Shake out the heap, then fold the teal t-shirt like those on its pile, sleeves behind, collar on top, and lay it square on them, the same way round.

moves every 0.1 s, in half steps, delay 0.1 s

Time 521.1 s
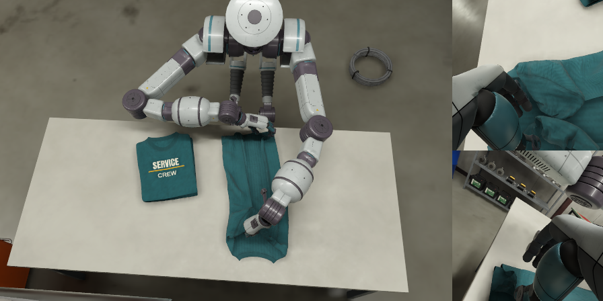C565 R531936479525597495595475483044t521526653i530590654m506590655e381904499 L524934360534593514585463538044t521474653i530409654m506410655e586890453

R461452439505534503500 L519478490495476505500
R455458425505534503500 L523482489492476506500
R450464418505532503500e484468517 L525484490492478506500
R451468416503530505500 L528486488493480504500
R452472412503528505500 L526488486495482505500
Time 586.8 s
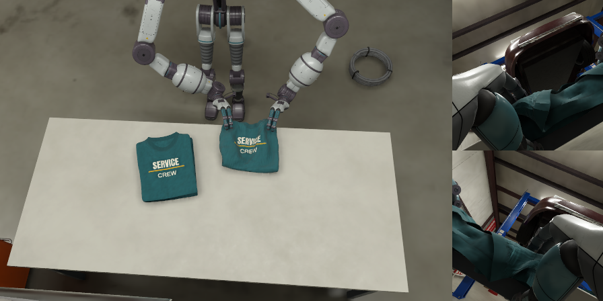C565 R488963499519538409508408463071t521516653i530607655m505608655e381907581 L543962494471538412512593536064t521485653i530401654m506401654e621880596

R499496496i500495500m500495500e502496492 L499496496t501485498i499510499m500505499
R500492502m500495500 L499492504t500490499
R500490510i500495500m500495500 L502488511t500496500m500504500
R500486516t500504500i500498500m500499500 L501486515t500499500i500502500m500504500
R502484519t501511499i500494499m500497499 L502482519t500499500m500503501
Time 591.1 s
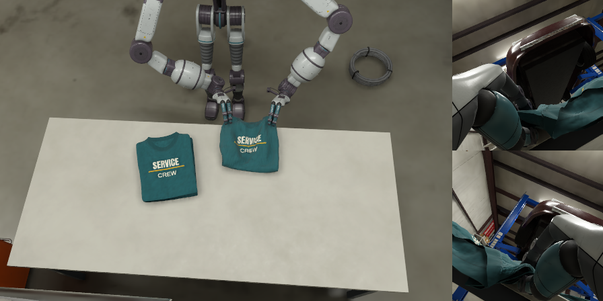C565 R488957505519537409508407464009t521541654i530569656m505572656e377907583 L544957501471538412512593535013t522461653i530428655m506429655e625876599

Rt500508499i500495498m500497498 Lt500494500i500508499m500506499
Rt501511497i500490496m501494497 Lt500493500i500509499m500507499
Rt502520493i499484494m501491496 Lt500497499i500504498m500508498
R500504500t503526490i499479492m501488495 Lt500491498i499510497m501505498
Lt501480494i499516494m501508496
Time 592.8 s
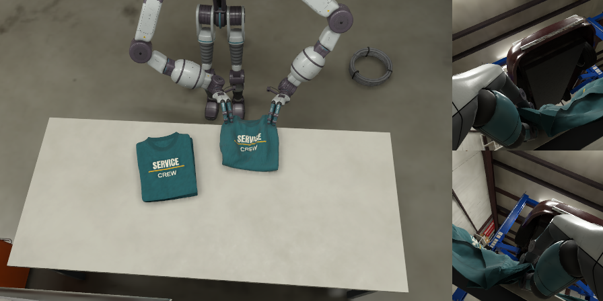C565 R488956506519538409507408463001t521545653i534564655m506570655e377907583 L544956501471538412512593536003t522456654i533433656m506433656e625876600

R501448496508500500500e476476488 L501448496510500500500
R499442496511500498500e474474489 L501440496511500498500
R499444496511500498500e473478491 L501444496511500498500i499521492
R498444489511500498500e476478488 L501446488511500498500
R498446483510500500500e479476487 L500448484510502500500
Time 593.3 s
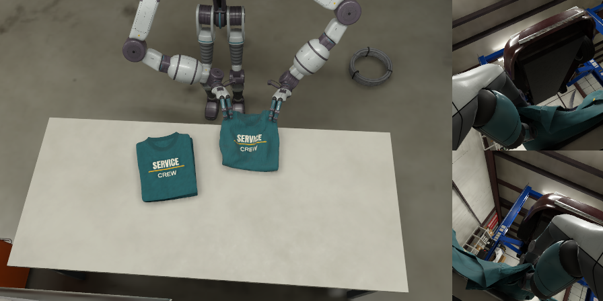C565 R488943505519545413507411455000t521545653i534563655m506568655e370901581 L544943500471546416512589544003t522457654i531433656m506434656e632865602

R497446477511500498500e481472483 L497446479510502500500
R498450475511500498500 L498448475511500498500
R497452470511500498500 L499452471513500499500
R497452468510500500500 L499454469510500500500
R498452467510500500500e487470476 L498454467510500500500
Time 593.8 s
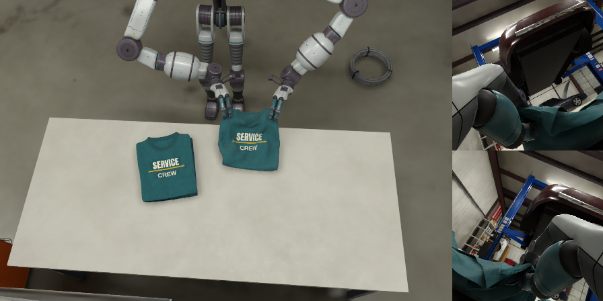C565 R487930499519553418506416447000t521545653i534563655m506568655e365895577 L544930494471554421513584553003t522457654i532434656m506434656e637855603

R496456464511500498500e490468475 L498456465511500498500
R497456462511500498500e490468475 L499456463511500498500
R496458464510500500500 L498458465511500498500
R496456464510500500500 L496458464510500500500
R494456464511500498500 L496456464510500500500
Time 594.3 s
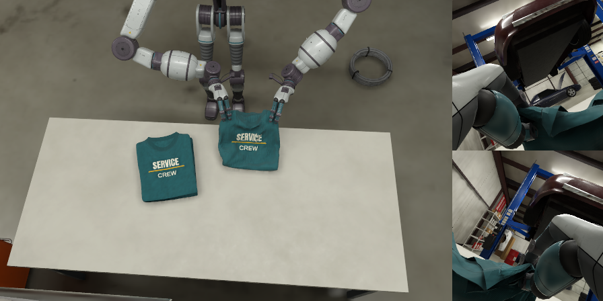C565 R486919490519561423506421439000t521545653i534563655m506568655e363888571 L543919485472561426513579560003t522457654i532434656m506434656e639848602

R494456464511500498500e492464475 L496458466510500500500
R494456464510500500500e494462474 L498456465509500498500
R496454464508500500500e494464474 L498458465509500498500
R496456464506500499500e496468476 L498458465506500499500
R496458464506498499500 L498458465506500499500
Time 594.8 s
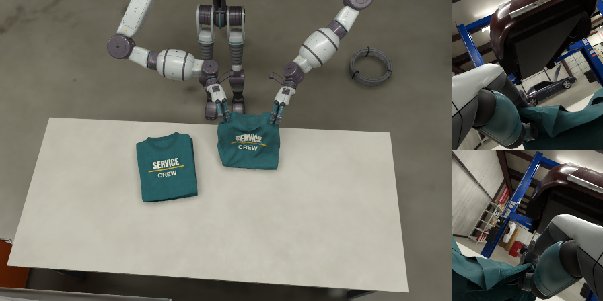C565 R485908480520567428506426433000t521545653i534563655m506568654e361879565 L542908476472567432514573567003t522457654i532434656m506434656e639843600

R497456462506498499500 L499456463506500499500
R495458462506500499500 L496458464506500499500e497482481
R497458460506500499500 L496460464504498499500e495482478
R497460460 L497460462504498499500
R495458460504498499500 L497462462506498499500
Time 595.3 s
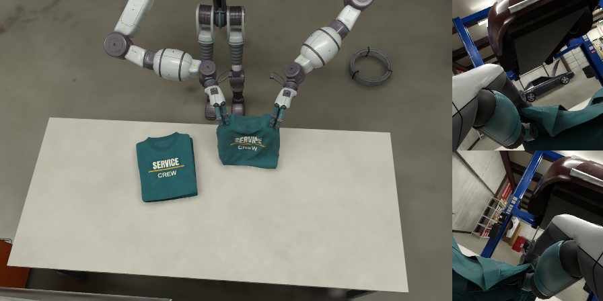C565 R484897471520571432506430429000t521545653i534563655m506568654e361871560 L542898466473571435513570570003t522457654i532434656m506434656e639839596

R493464461506498499500e497466479 L495464462506500499500
R492458459506500499500e497460477 L495460462506500499500
R493460459506500499500e499462477 L495460462506500499500
R493460459506500499500 L495460462504498501500
R491462461504498501500 L493464463504498499500
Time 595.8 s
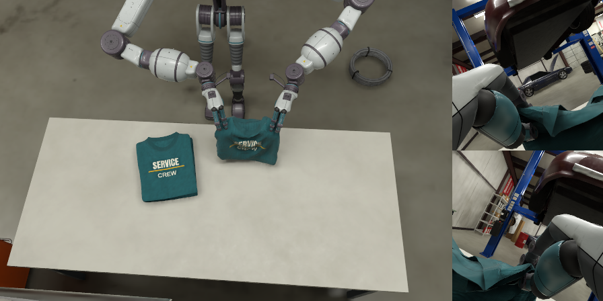C565 R483888461521573436506433426000t521545653i534563655m506568654e361862554 L540889457473574438513567573003t522457654i532434656m506434656e637836590

R487462460502498500500 L488462464
R485462461t503525491 L486462464502498500500
R483466461500498500500e494466492 L484468465
R481464460 L482466465500496500500
R479464460500498500500 L482466465e484484465
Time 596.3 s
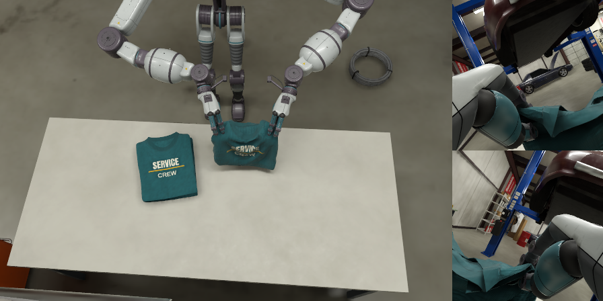C565 R480878450522575437508435425000t521545654i534563655m506568654e360855551 L537879447473575440512565575003t522457654i532434656m506434656e634833583

R479470460 L479472466
R478472462500496500500 L479470466500498500500
R479472468 L482472473
R484482480 L486482482500498500500
R492492490 L494492492
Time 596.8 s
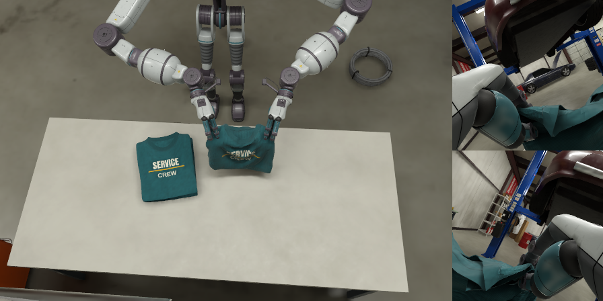C565 R474871441523575438509435425000t521545654i534563655m506568654e358848550 L532872439475575439511565576003t522457654i532434656m506434656e629831574

hold
hold
hold
hold
hold
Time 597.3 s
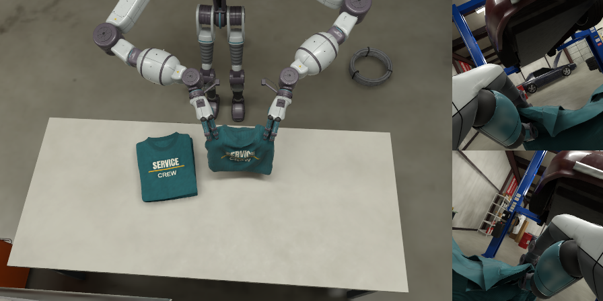C565 R474870440523575438509435425000t521545654i534563655m506568654e358847550 L532871438475575439510565576003t522457654i532434656m506434656e629830573

hold
hold
hold
hold
hold
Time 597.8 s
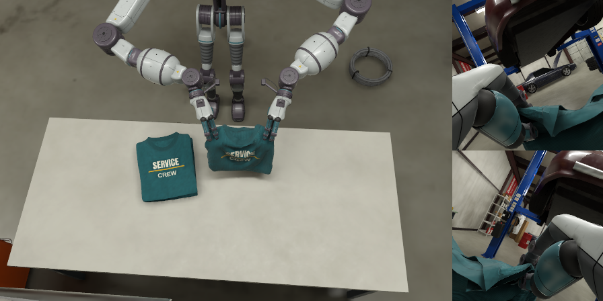C565 R474870440523575438509435425000t521545654i534563655m506568654e358848550 L531871438475575439510565576003t522457654i532434656m506434656e629830573

hold
hold
hold
hold
R489500493e491488502 L489500495
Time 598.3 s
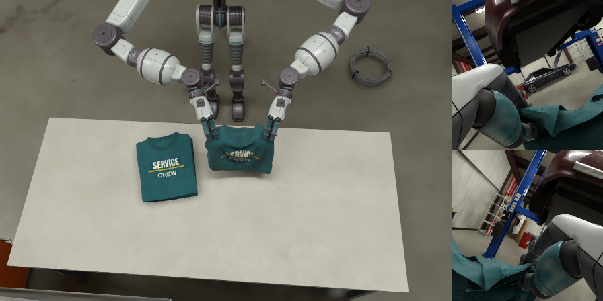C565 R474870440523575438509435425000t521545654i534563655m506568654e358848550 L531871438475575439510565576003t522457654i532434656m506434656e629830573

R474500488500498500500 L476498490500498500500
R458498477 L459498484500496500500
R448500475502496500500 L449498479
R443500472500496500500 L444500478500496500500e466506455
R441498471500496500500 L446498477e464502454
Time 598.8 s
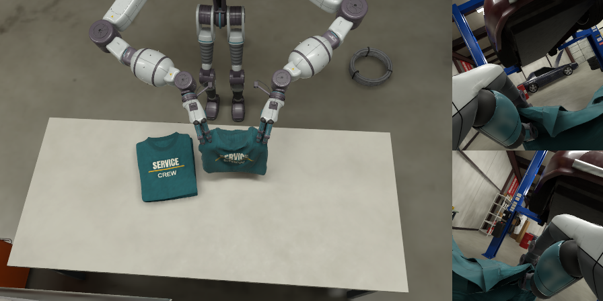C565 R465870436524575439511435425000t521545654i534563655m506568654e354845552 L523871435476575439509565576003t522457654i532434656m506434656e624832567

R445500472500496500500 L446498478500496500500
R445496472500496500500 L445498480
R447498475e478482515 L445500480499496498500
R443500474500496498500e478482515 L445500480499496498500
R443498474e478482513 L443496480500496500500
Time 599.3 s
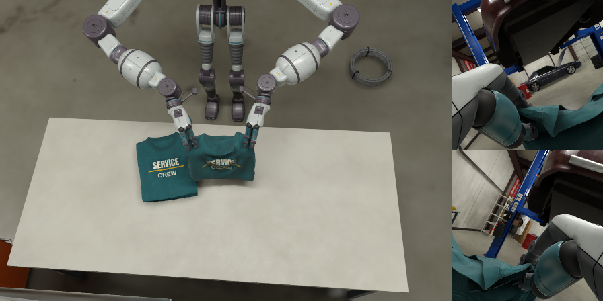C565 R451870429526575439513435425000t521545654i534563655m506568654e347842556 L509871429479575438507565576003t522457654i532434656m506434656e615834556

R443502474500496500500 L445500480500496500500
R445500474 L445500480500496500500
R445496472500496500500 L445498480e454504462
R445496474500496500500 L445498480500496500500e453500464
R442498476 L445500482e451504463
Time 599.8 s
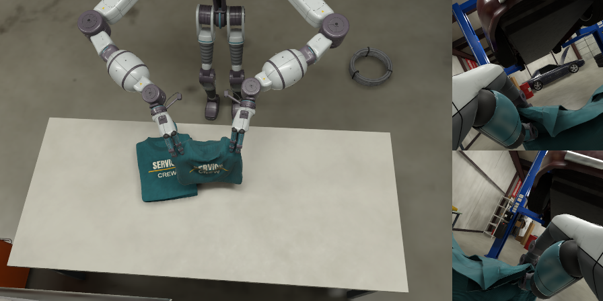C565 R437870422528575440515435425000t521545654i534563655m506567654e343838559 L495870424480575437505565576003t522457654i532434656m506434656e603836546

R444502476500496500500 L443500482500496500500e451508465
R443502474 L443502482500496500500e450508467
R443498474500496500500 L443498482498496500500e448506469
R444500476500496500500 L444500484498496500500e447506471
R444506476 L444506484500496500500e446510470
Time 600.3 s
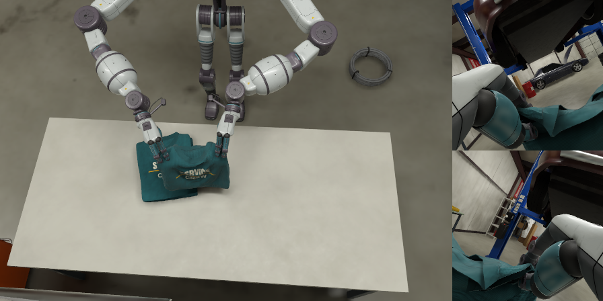C565 R423870415530575441517435426000t521545654i534563655m506567654e340833561 L480870420483575436502565576003t522457654i532434656m506434656e590837537

R444506476500496500500 L444506484500496500500e445510472
R442506476 L443508482500496500500e445508474
R444508476500496502500 L442508484500496500500e442508476
R444512476500496500500 L444514486500496500500e442512476
R444512476500496500500 L444512484498496500500e442512478
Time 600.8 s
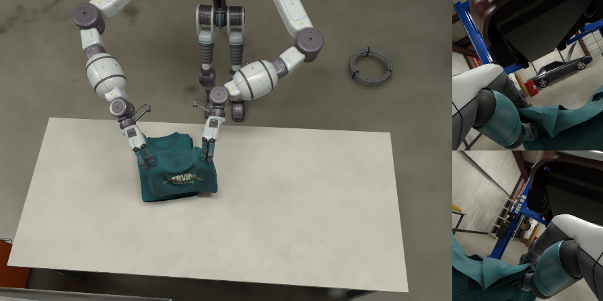C565 R409872409532575442520435427000t521545654i534563655m506567654e339829561 L465873415485576436499564577003t522457654i532434656m506434656e576839530

R444516478500496500500 L444514484498496500500e441512479
R446512478 L442514486500496500500e438512483
R446514478500498500500 L444516486500496500500e438512485
R448516479500498500500 L448514487500496500500e439512487
R457512483500498500500 L457512490e451508490
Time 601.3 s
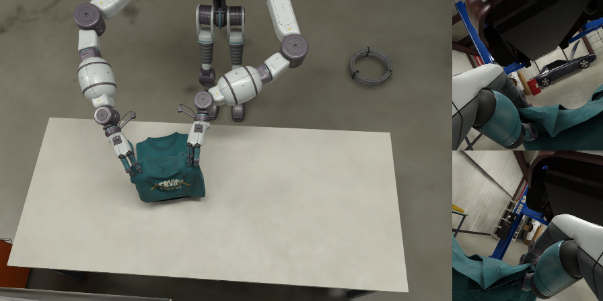C565 R394876403534575443522435427000t521545654i534563655m506567654e341827559 L451876412487575436497565576003t521457654i532434656m506434656e560842525

R470508489500498502500 L471508493500498500500e465504493
R485504494 L486504497e483502496
R496500499
hold
R502496500500500500500
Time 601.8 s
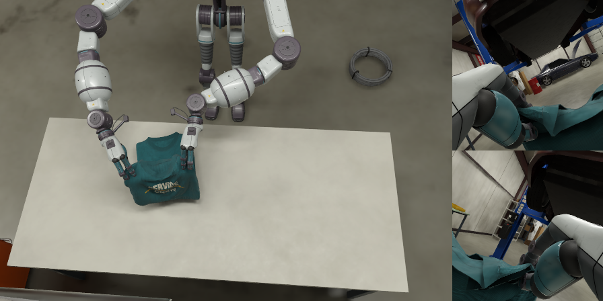C565 R389877401534575444523435428000t521545654i534563655m506567654e343827557 L446878410488576436496564576003t521457654i532434656m506434656e553844524

hold
hold
L498500500
hold
hold
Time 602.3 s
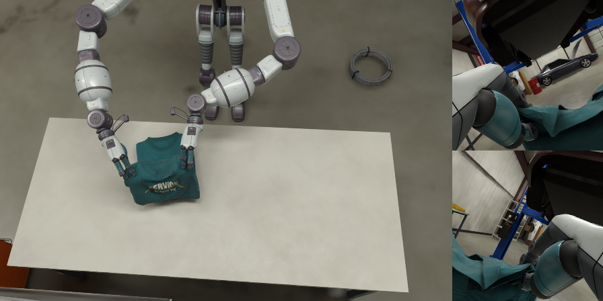C565 R389877401535575444523435428000t521545654i534563655m506567654e343827557 L446878410488575435496565576003t521457654i532434656m506434656e553844524

R500500502
hold
hold
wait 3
R499506506 L501506506
R497512512 L499512514
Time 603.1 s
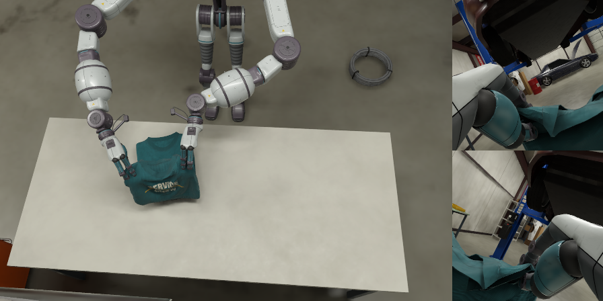C565 R389877401535575444523435428000t521545654i534563655m506567654e343827557 L446878410488575435496565576003t521457654i532434656m506434656e553844524

R495522521 L497522522
R494524525 L494524525
R493526529 L495528528498500500500
R495526530 L492526531e505514505
R494524532498500500500 L494524532e505512505
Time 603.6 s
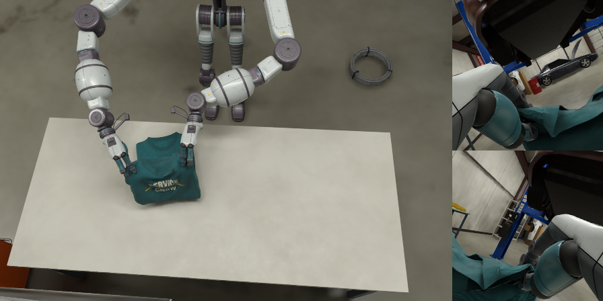C565 R388882406534575444523435428000t521545654i534563655m506567654e339831561 L445883415488575435496565576003t521457654i532434656m506434656e554848525

R496524532 L494522532498500500500e505514505
R492526533496500499500 L496526532e504518507
R494524532 L496526532498500500500e505518505
R492522531 L494520532498500500500
R494524532498498500500 L494524532498500500500
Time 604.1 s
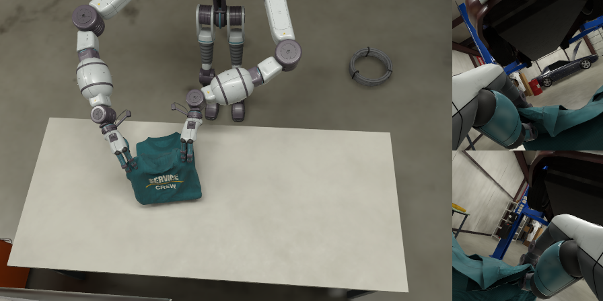C565 R387889414534574442523434429000t521545654i534563655m506567654e334840569 L443889423488574434496566575003t521457654i532434656m506434656e555852526

R494526534 L494524532498500500500
R494524532497500497500 L494524532496500499500
R494524532497500497500 L494524532e499514506
R494530532496500499500 L494528532498500500500e499514506
R492526531 L493524529496500499500e499516506
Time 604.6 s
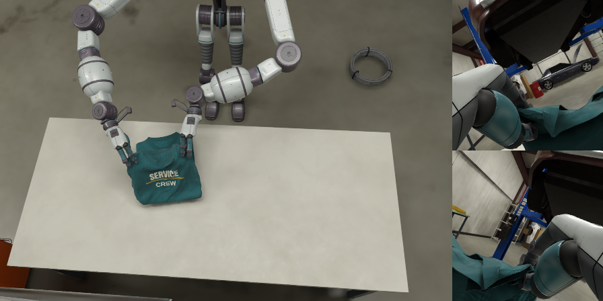C565 R385895422535573441523432430000t521545654i534563655m506567654e330848577 L442896432488573432496568573003t521457654i532434656m506434656e556857528

R494528532496500499500 L494526532e498520508
R495528530 L494528532496500499500e498520508
R495526530496500499500 L495526530e498518508
R495528530496500499500 L495528530498500500500e496520507
R492530531 L495526530496500499500e496520507
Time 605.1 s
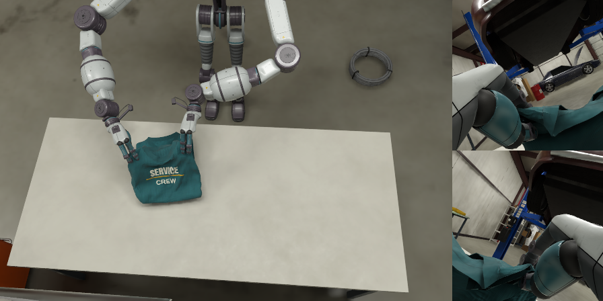C565 R384901429535571439522430432000t521545654i534563655m506567654e328857586 L441901438488571430497570571003t521457654i532434656m506434656e556861530

R493526529496498499500 L495526530e496520507
R495524528496498499500 L493526529496500499500e496520507
R496524524 L496522524
R498516516498500500500 L498516516
hold
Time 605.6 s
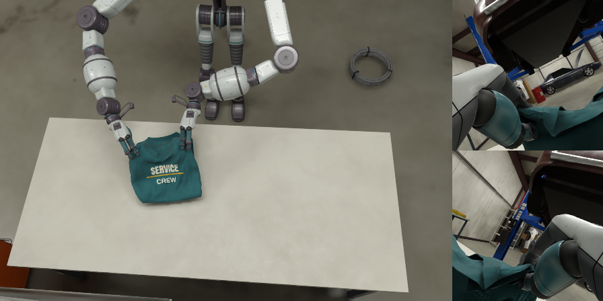C565 R382908437536569437522428434000t521545654i534563655m506567654e327864593 L439909447489569428497572569003t521457654i532434656m506434656e555866532

R501504502
hold
L500500500
hold
hold
hold
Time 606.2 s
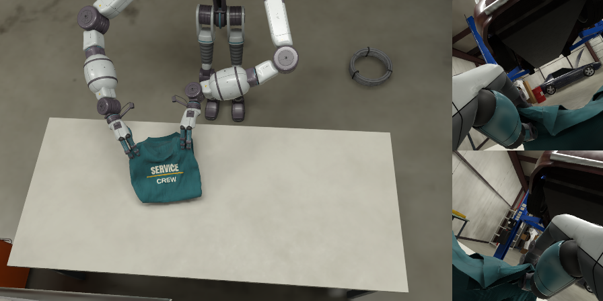C565 R382909438536568437522428435000t521545654i534563655m506567654e327866594 L439910447489569428497572569003t521457654i532434656m506434656e555867533

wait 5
R498500508 L498500508498500500500
R498502516498500500500 L498500516
R496504524 L496504524498500500500
R493504529496500499500 L495504528e498506501
R492506531 L494506532496500499500e495506503
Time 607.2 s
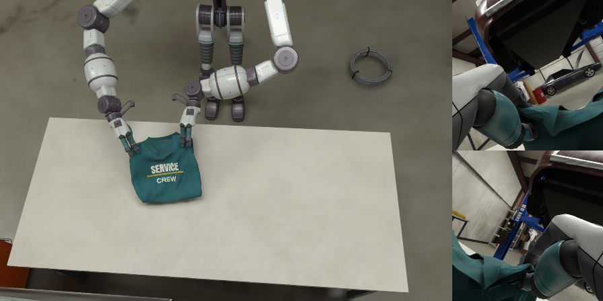C565 R382910441536568436522427435000t521545654i534563655m506567654e326867597 L439910451489568427497573568003t521457654i532434656m506434656e556868533

R494512532496500499500 L492508531e495510505
R493512529496500499500 L494512532496500499500e494514507
R495516530496500499500 L495516530496500499500e495516505
R495516528496500499500 L495518528496500499500e494516507
R496520526496500499500 L496520526496500499500e492516506
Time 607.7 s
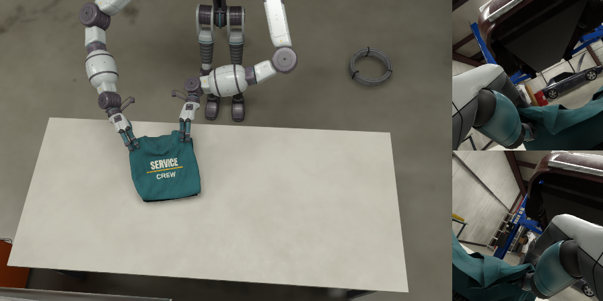C565 R380912449537565434521425438000t521545653i534563655m506567654e325872606 L437913458489565425498575566003t521457654i532434656m506434656e555871534

R494520523494500499500 L494520523496500499500
R497528522 L497526522496500499500
R497528520496500499500 L495528519496500499500
R496526517496500499500 L496526517496500499500
R496530516496500499500 L496528516496500499500
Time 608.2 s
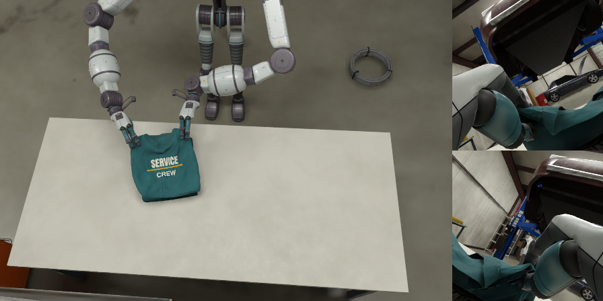C565 R380918454537563432521423440000t521545653i534563655m506567654e327878612 L436918463490563423498577564003t522457654i532434656m506434656e553875537

R499530514496500499500 L499528514496498499500e490514506
R500524510 L500524510e491508504
R498516508498500500500 L499516506498500500500
R497508503
R500506502
